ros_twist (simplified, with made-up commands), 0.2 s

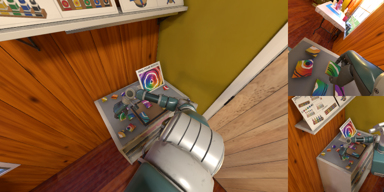R 439 -245 930, 2 1 -100, 44 90 2, 28, tips 15 17 124, 15 75 125, 7 44 66, -9 40 59, -21 39 54. Base. Head -53 49. Camera 100 -67 1556, 39 -52 -76, -80 -60 0

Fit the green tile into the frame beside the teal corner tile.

twist: {linear: {x: -0.121, y: -0.116, z: 0.002}, angular: {x: -0.01, y: 0.00, z: 1.23}}
gripper: {position: 0.013}
thumb: {thumb_x: 0.000, thumb_y: 0.000, thumb_z: 0.000}
index: {index_x: 0.000, index_y: 0.000, index_z: 0.000}
middle: {middle_x: 0.000, middle_y: 0.000, middle_z: 0.000}
ring: {ring_x: 0.000, ring_y: 0.000, ring_z: 0.000}
little: {little_x: -0.002, little_y: 0.005, little_z: -0.005}
cmd_vel: {linear: {x: 0.000, y: 0.000}, angular: {z: 0.00}}
head: {pan: 0.00, tilt: 0.00}
